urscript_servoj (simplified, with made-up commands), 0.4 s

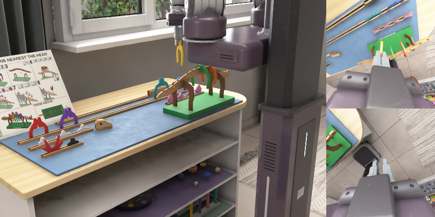R joints 71 -8 50 111 0 27 -43, 145 -440 1008, 0 0 -100, -47 -88 0, 16. L joints -39 36 17 81 0 46 4, 421 -99 1016, 0 0 -100, -57 -82 -1, 5. Torso joints 783. Base. Camera -695 1147 1280, 66 -68 -31, -72 -69 -2
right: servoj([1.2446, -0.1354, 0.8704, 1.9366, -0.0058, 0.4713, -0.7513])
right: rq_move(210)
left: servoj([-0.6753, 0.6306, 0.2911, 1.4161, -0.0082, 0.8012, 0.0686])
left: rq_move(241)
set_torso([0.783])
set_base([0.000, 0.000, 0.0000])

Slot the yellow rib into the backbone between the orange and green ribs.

right: servoj([1.2443, -0.1367, 0.8703, 1.9375, -0.0044, 0.4712, -0.7524])
left: servoj([-0.8426, 0.6090, 0.3076, 1.4438, 0.0074, 0.7881, 0.7370])
left: rq_move(254)
set_base([0.000, 0.000, 0.0004])
